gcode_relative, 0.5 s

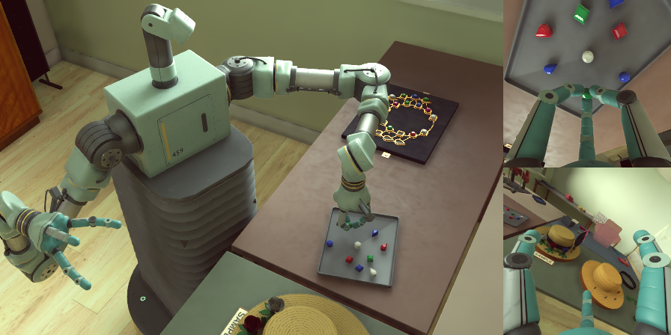R 314 -384 293, 90 43 -7, 43 -90 5, 142, tips 0 -82 147, 71 41 147, -71 41 147. L 472 239 43, 0 0 -100, 22 -98 0, 11, tips 0 13 146, 12 -6 146, -12 -7 146. Base. Camera 1154 -557 1222, -60 43 -68, 62 78 -6

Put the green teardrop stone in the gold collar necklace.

T1 G91 G1 X-0.3 Y0.4 Z0.2
T2 G91 G1 X-20.9 Y52.8 Z15.3 A0.0 B0.0 C20.1 S0.0
